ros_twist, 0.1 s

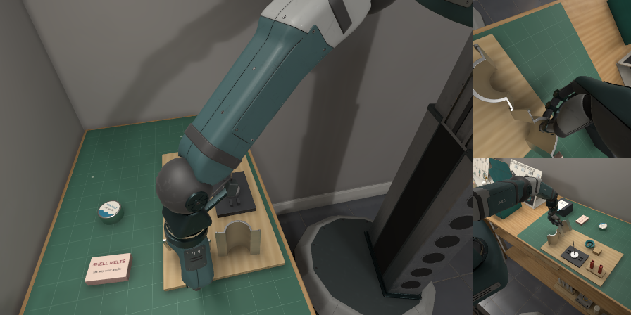R 570 360 76, 37 -46 -81, -31 76 -58, 0, tips 13 29 126, 21 41 115, 5 41 110. Camera 442 625 576, 9 -75 -65, -100 -9 -3

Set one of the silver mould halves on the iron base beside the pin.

twist: {linear: {x: 0.015, y: -0.022, z: 0.093}, angular: {x: 0.04, y: 0.00, z: -0.18}}
gripper: {position: 0.000}
thumb: {thumb_x: 0.013, thumb_y: -0.004, thumb_z: 0.001}
index: {index_x: -0.009, index_y: -0.017, index_z: -0.008}
middle: {middle_x: 0.000, middle_y: 0.000, middle_z: 0.000}
